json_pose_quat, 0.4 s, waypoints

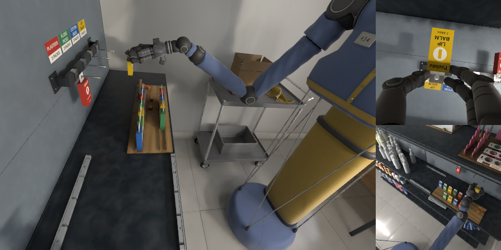R 976 -490 268, 96 -13 -26, 11 99 -7, 35, tips 0 -30 176, 15 32 178, -15 24 177. Base. Camera 974 444 583, -29 -73 -63, -96 25 14
{"arm": {"position": [0.976, -0.490, 0.268], "rotation": [0.605, 0.023, 0.793, -0.063], "gripper": 0.035, "thumb": [0.000, -0.030, 0.176], "index": [0.015, 0.032, 0.178], "middle": [-0.015, 0.024, 0.177]}, "base": [0.000, 0.000, 0.000]}

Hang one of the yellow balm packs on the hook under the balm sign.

{"arm": {"position": [1.025, -0.508, 0.264], "rotation": [0.605, 0.024, 0.794, -0.064], "gripper": 0.021, "thumb": [0.000, -0.024, 0.175], "index": [0.015, 0.024, 0.176], "middle": [-0.015, 0.024, 0.176]}}
